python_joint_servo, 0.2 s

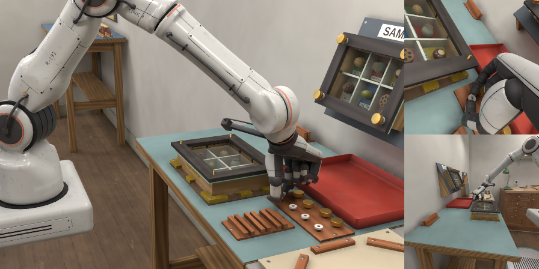R joints 35 29 99 33 57 -118, 616 -224 14, 1 -1 -100, 81 58 0, 2, tips 24 49 154, 25 83 156, 9 62 92, -14 58 83, -30 58 75. Torso joints 468. Base. Camera 14 -1145 555, 37 87 -33, 92 -39 1
arm.servo_j([0.605, 0.513, 1.721, 0.583, 0.993, -2.052])
arm.gripper.move(0.002)
arm.move_thumb(0.024, 0.049, 0.154)
arm.move_index(0.025, 0.083, 0.156)
arm.move_middle(0.009, 0.062, 0.092)
arm.move_ring(-0.014, 0.058, 0.083)
arm.move_little(-0.030, 0.058, 0.075)
torso.move(0.468)
base.move(0.000, 0.000, 0.000)

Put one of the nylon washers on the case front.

arm.servo_j([0.603, 0.470, 1.707, 0.532, 1.038, -2.008])
arm.gripper.move(0.000)
arm.move_thumb(0.024, 0.052, 0.153)
arm.move_index(0.026, 0.081, 0.155)
arm.move_middle(0.009, 0.063, 0.091)
arm.move_ring(-0.015, 0.059, 0.082)
